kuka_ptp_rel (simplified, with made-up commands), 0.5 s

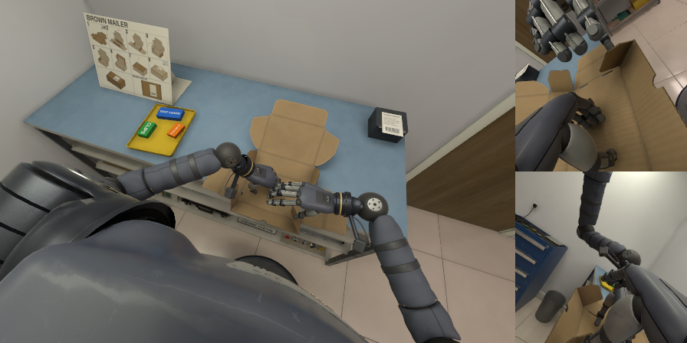R joints 12 23 -39 102 99 -67 -73, 321 44 908, -20 62 -76, -14 75 64, 96, tips 16 -11 123, 21 104 125, 4 106 125, -12 107 122, -28 104 102. L joints 7 42 -36 113 56 -58 -32, 379 136 817, 0 0 -100, -37 93 0, 47, tips 16 -17 124, 20 -78 125, 3 -80 125, -12 -79 122, -27 -81 109. Torso joints 770. Base. Head 26 60. Camera 108 28 1465, 45 22 -87, 44 -90 0

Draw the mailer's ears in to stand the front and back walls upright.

R: PTP_REL {A1 1.21, A2 1.69, A3 3.25, A4 3.85, A5 2.69, A6 0.08, A7 4.55}
R: SET_thumb({thumb_x -1.4, thumb_y -1.1, thumb_z 0.0})
L: GRIP(47.2)
L: SET_thumb({thumb_x -0.3, thumb_y 2.5, thumb_z 0.8})
L: SET_middle({middle_x -0.3, middle_y 1.7, middle_z 0.5})
